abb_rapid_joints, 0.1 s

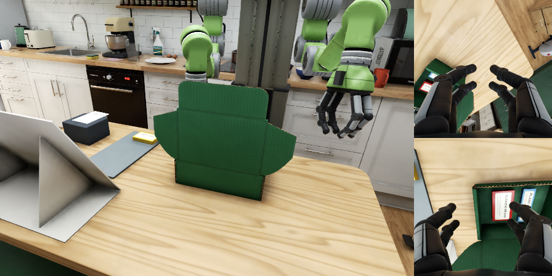R joints -12 -8 65 60 111 158 33, 499 -105 985, 0 0 -100, -2 100 0, 96, tips 19 -57 147, 18 56 147, -18 56 147, -18 -56 147. L joints 11 -13 85 51 125 145 -22, 535 278 1069, 21 0 -98, 68 72 14, 23, tips 18 20 146, 18 -20 147, -18 -20 147, -18 20 147. Torso joints 774. Base. Camera 1168 159 1309, -85 -29 -44, -33 94 3
T_ROB_R: MoveAbsJ [-12.4,-8.4,65.3,59.9,111.4,157.9,32.6], vmax, fine, tool0;
T_ROB_R: g_MoveTo 96.4;
T_ROB_R: Set_thumb [18.5,-56.5,146.8];
T_ROB_R: Set_index [18.4,55.9,146.8];
T_ROB_R: Set_middle [-18.4,56.3,146.9];
T_ROB_R: Set_ring [-18.4,-56.2,147.0];
T_ROB_L: MoveAbsJ [11.3,-13.2,85.3,51.0,124.7,145.0,-22.2], vmax, fine, tool0;
T_ROB_L: g_MoveTo 23.3;
T_ROB_L: Set_thumb [18.4,19.6,146.3];
T_ROB_L: Set_index [18.4,-19.7,146.8];
T_ROB_L: Set_middle [-18.4,-19.8,146.6];
T_ROB_L: Set_ring [-18.4,19.7,146.6];
Set_torso [773.8];
Set_base [0.0,0.0,0.0];

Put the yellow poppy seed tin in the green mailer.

T_ROB_R: MoveAbsJ [-6.2,-15.9,70.3,62.3,110.9,158.3,26.9], vmax, fine, tool0;
T_ROB_R: g_MoveTo 109.5;
T_ROB_R: Set_thumb [18.5,-63.3,146.7];
T_ROB_R: Set_index [18.4,62.8,146.7];
T_ROB_R: Set_middle [-18.4,62.7,146.7];
T_ROB_R: Set_ring [-18.4,-62.7,146.8];
T_ROB_L: MoveAbsJ [11.2,-13.0,85.1,51.0,124.8,144.9,-22.1], vmax, fine, tool0;
T_ROB_L: g_MoveTo 23.6;
T_ROB_L: Set_index [18.4,-20.0,146.9];
T_ROB_L: Set_middle [-18.4,-20.1,146.7];
T_ROB_L: Set_ring [-18.4,19.7,146.8];
Set_base [0.0,0.1,0.0];
